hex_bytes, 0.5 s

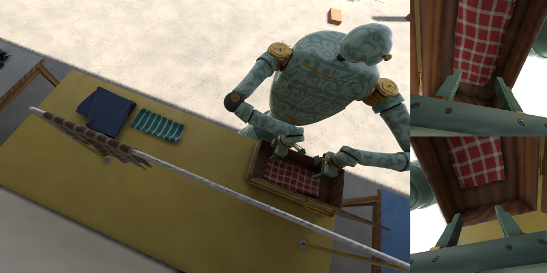R 416 899 309, -2 100 -5, -37 -5 -93, 61. L 631 903 219, -2 100 -5, 37 6 93, 61. Base. Camera 1073, 6 92 40, 100 -6 0

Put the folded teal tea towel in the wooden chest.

80080080080080080071E800800800800800800725814332808
